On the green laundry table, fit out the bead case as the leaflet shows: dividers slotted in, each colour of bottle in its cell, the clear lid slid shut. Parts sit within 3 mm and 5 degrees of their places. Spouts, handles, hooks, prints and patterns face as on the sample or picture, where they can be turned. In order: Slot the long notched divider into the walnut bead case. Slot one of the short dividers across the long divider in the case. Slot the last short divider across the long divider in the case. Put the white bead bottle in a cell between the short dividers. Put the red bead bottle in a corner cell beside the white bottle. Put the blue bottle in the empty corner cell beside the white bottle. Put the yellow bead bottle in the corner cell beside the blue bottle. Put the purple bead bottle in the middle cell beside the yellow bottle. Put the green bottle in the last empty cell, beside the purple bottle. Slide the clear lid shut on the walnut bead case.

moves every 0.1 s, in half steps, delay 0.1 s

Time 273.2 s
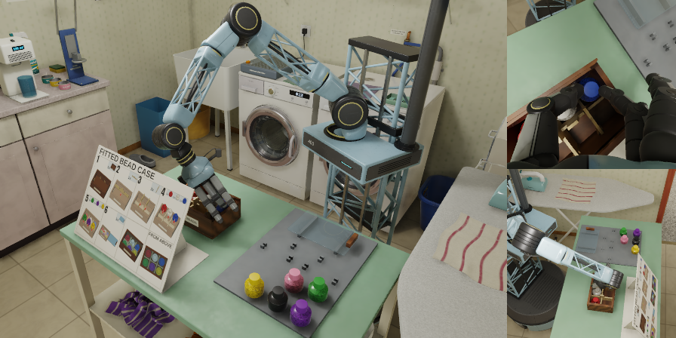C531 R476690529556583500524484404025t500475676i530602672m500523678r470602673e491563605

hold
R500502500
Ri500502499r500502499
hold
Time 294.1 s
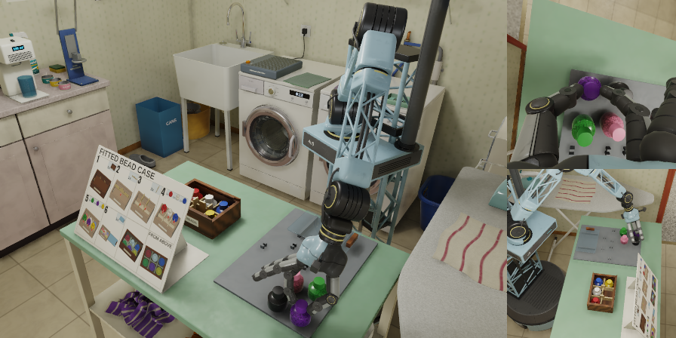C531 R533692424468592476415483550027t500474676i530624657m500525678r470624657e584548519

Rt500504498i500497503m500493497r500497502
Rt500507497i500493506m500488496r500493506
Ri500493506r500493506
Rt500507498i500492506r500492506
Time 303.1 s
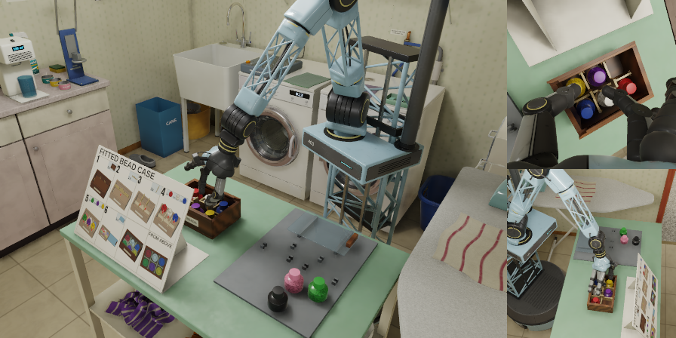C531 R468679519460592499459483590038t500468676i530624657m500529679r470623659e563527554

R575500436498502501500
R577500432
R580500430500500503500
R580500430500500503500
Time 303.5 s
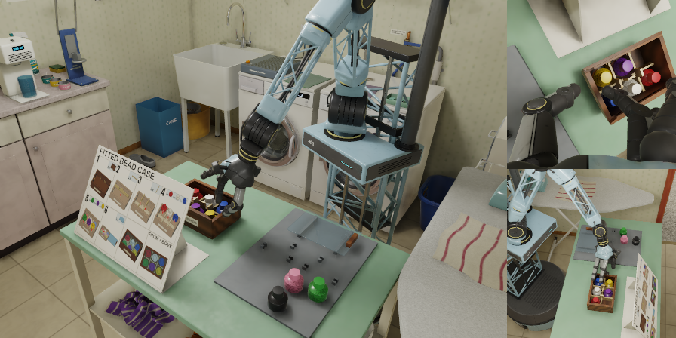C531 R483679505459591499460483590038t500468676i530624657m500530679r470623659e575527548

R583500430
R582500429498500501500e554508479
R582500429498500501500e552508480
R582500429497500502500e554510479
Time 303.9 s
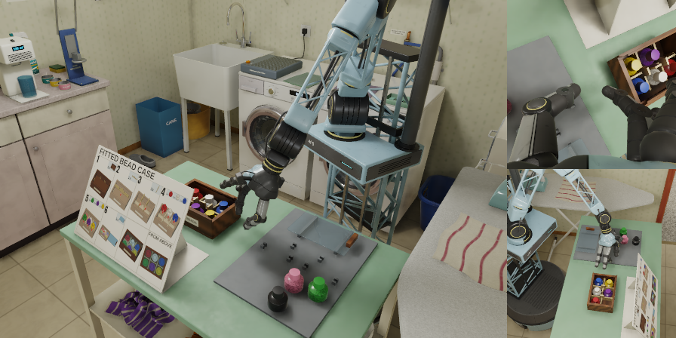C531 R500679490457590498461483590038t500468676i530624657m500530679r470623659e588529543

R582500429e554512479
R580500430500500503500e551516478
R582500429500502503500
R582500429
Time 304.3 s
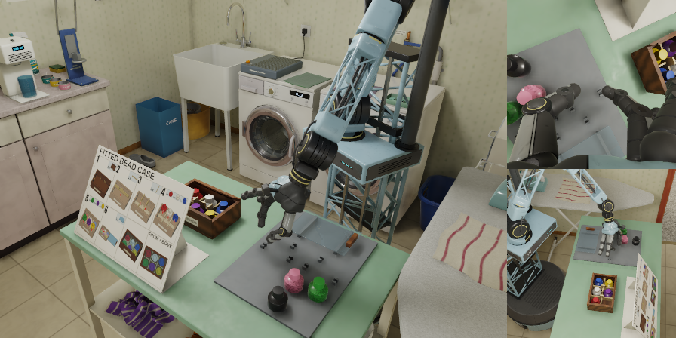C531 R517679475455589498461483591038t500468676i530624657m500530679r470623659e599533538

R582498429498500501500
R582500429
R583500430497500502500e570530474
R580502430e591542469
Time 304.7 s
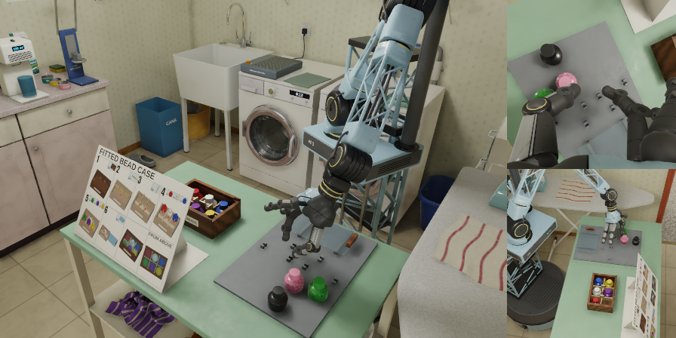C531 R534679459454589497462483591038t500468676i530624657m500530679r470623659e610537533

R576502435500500503500e583542472
R565506443500500503500
R545512460
R527516476e525522484
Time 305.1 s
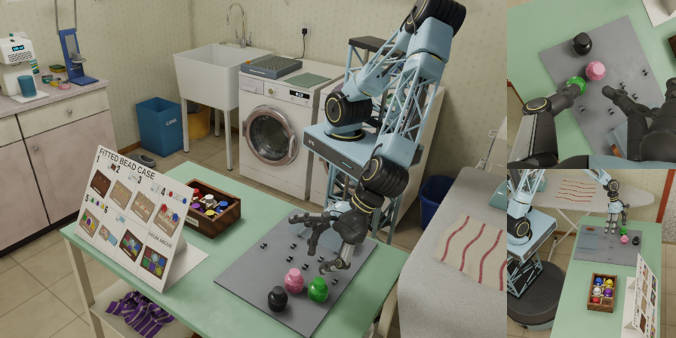C531 R548680446452588497463483591038t500468676i530624657m500530679r470623659e624545527

R510512490
hold
hold
hold
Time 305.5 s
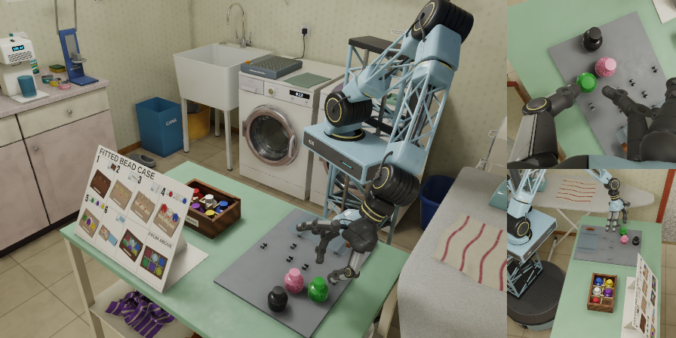C531 R551682444452588497463483591038t500468676i530624657m500530679r470623659e626547526

hold
hold
hold
R499510498
R495520496
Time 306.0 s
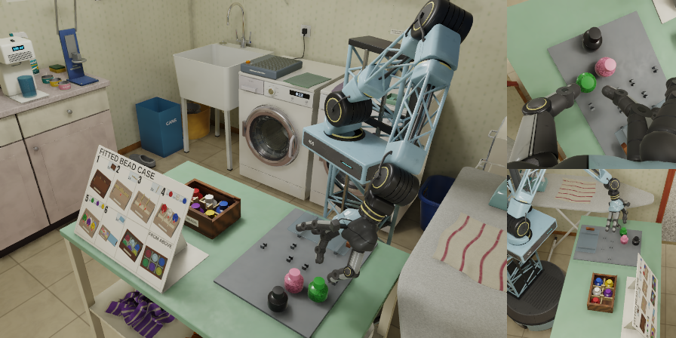C531 R551682444452588496463484591038t500468676i530624657m500530679r470623659e626547526

R490534493
R487540492
R488536494
R492526496e508520484
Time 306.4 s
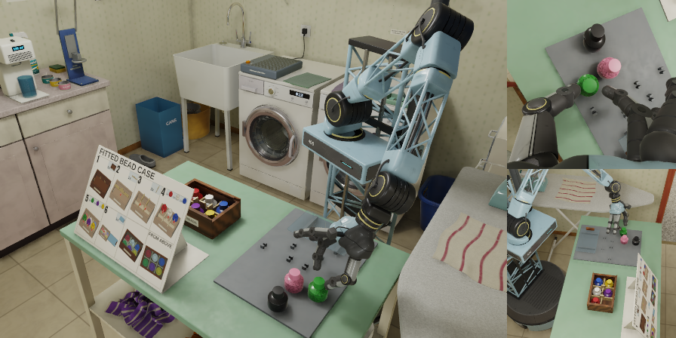C531 R549689443452588497463483591038t500468676i530624657m500530679r470623659e625552521

R496512498
hold
hold
hold
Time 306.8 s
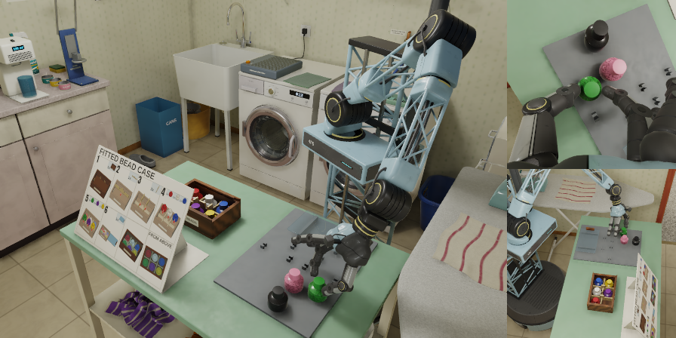C531 R548692442452588497463483591038t500468676i530624657m500530679r470623659e626554519

hold
Rt500503500m500497500r500502498
Rt500506500m500494500
hold
Rt500506500m500494500
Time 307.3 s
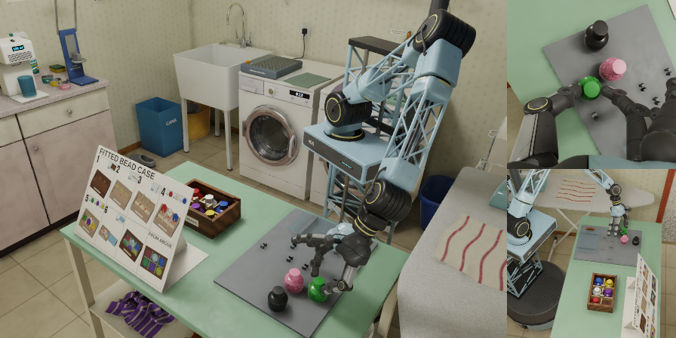C531 R548692442452588497463484591030t500472676i530624657m500525679r470622659e626554520

Rt500506500m500494500
Rt500502499i500500501m500496499r500502498
Rt500505498i500498502m500492497r500500499
Rt500507497i500493506m500487495r500496503
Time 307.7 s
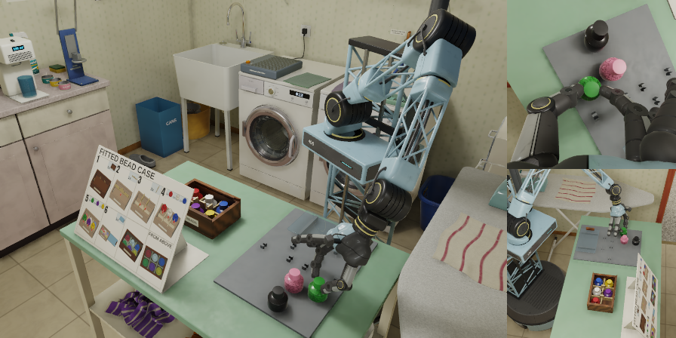C531 R548692442452588497463484591026t500474676i530625657m500523679r470621660e626554520

Rt500508497i500493506r500493506
Rt500509497i500492506m500487495r500493505
Ri500492506m500487496r500495503
Ri500492506r500496503
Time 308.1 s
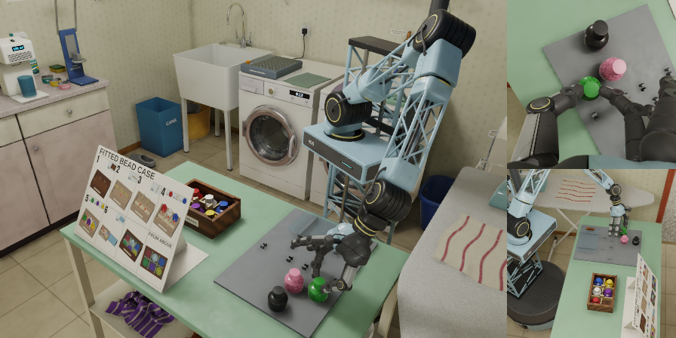C531 R548692442453588497463484591024t500475676i530615665m500522678r470611668e626554519

Ri500492505r500493504
R500498500i500492505r500493504
R498488501i500492505r500496502
R498472501i500492505r500495502
